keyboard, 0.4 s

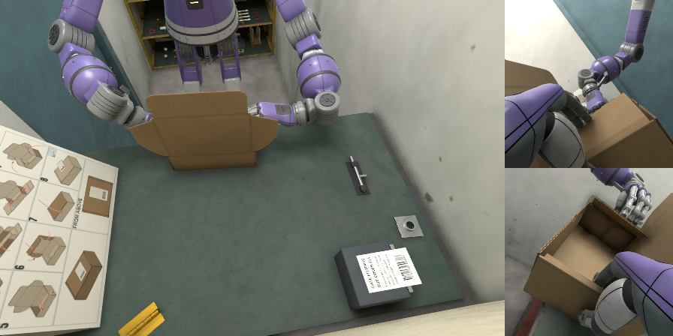R -255 660 497, 2 100 0, 100 -2 -1, 3, tips 16 40 123, 22 57 124, 4 59 123, -12 60 120. L -29 605 511, -70 71 -8, 70 71 8, 69, tips 15 -6 124, 21 -89 126, 4 -89 125, -12 -86 121. Base. Camera 1557, -2 85 53, 100 3 0

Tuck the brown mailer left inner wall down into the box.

R> x3 middle 0 -1 -1 ring 0 -1 -1 L> a3 f14 s4 i1 l13 x22 thumb 0 -3 0 index 0 3 0 middle 0 4 0 ring 0 4 0
